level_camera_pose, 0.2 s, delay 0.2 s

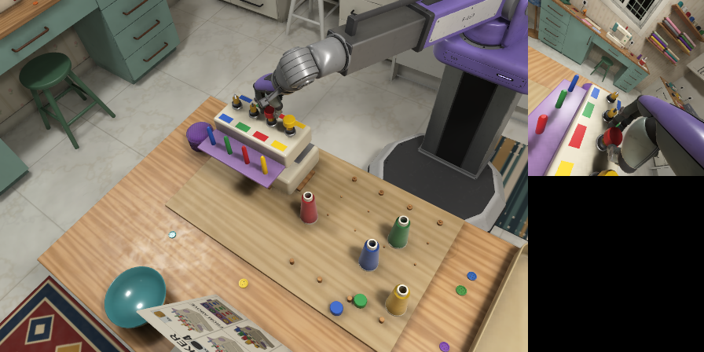R -75 783 756, 0 100 -1, -60 0 80, 22, tips 9 30 121, 26 65 122, 6 69 123, -8 30 71, -16 31 62. Base. Camera 1037, -9 81 58, 99 11 0
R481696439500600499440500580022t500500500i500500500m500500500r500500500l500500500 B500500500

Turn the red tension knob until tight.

R482695440500600501480499598006t512519493i497491497m499487495r500498494l500500495
